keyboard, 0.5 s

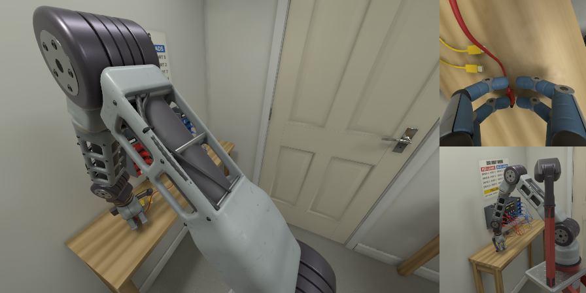R -331 579 400, -2 98 21, 62 18 -76, 10, tips 18 -13 130, 18 13 130, -18 13 130, -18 -12 130. Base. Camera 1414, 0 51 86, 100 0 0

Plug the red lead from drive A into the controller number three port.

> ring 0 -1 1
